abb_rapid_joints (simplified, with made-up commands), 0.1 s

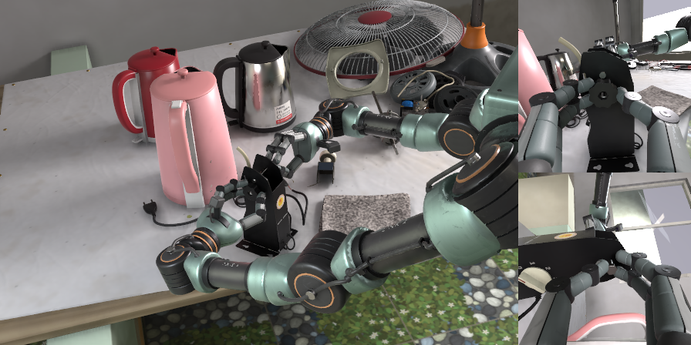R joints 31 7 53 -82 89 87, 592 -69 177, 9 100 4, 4 -4 100, 6, tips 0 -3 143, 12 22 147, -12 18 146. L joints 42 1 32 -88 92 153, 600 14 163, -2 -100 3, -98 1 -19, 24, tips 0 21 145, 12 -21 146, -12 -20 146. Torso joints 641. Camera -48 902 1004, 47 -66 -58, -85 -52 -9
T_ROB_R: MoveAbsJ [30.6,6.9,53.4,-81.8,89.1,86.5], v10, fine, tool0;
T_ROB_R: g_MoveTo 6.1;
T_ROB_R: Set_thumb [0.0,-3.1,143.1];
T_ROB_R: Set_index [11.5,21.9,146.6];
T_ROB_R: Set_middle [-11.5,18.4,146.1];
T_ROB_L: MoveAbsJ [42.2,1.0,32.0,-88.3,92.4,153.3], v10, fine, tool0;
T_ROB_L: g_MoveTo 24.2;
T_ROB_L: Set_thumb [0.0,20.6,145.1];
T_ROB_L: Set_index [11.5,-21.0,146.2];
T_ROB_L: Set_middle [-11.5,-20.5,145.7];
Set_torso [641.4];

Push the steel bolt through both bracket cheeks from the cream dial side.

T_ROB_R: MoveAbsJ [30.5,6.8,53.5,-82.1,89.1,86.7], v20, fine, tool0;
T_ROB_R: g_MoveTo 7.1;
T_ROB_R: Set_thumb [0.0,-5.1,143.1];
T_ROB_R: Set_index [11.5,23.9,146.6];
T_ROB_R: Set_middle [-11.5,19.4,146.1];
T_ROB_L: MoveAbsJ [41.6,1.0,33.2,-88.3,92.3,154.0], v50, fine, tool0;
T_ROB_L: g_MoveTo 9.6;
T_ROB_L: Set_thumb [0.0,-8.2,132.0];
T_ROB_L: Set_index [11.5,3.8,136.3];
T_ROB_L: Set_middle [-11.5,2.3,136.9];
